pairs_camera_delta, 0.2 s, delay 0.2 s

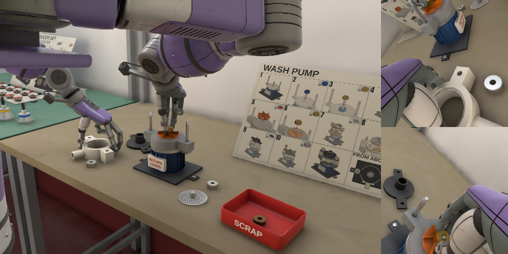R -61 -5 873, -3 94 35, 26 -33 91, 16, tips 12 30 124, 24 59 125, 6 63 126, -10 43 56. L -271 55 988, -3 94 34, -100 -3 1, 92, tips 15 5 124, 24 -100 126, 6 -102 125, -10 -40 66. Base. Camera 416, 3 -94 -33

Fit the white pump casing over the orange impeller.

R: position x=+1 y=+0 z=+0 rotation rx=-0.2 ry=+0.1 rz=+0.0 grip=+9 thumb thumb_x=+0 thumb_y=-5 thumb_z=+0 index index_x=-1 index_y=+6 index_z=+0 middle middle_x=+0 middle_y=+5 middle_z=+0 ring ring_x=+0 ring_y=-1 ring_z=+1 | L: position x=+0 y=+0 z=+0 grip=-1 thumb thumb_x=+0 thumb_y=+1 thumb_z=+0 index index_x=+0 index_y=-3 index_z=-1 middle middle_x=+0 middle_y=+7 middle_z=+0 ring ring_x=+0 ring_y=+0 ring_z=+0
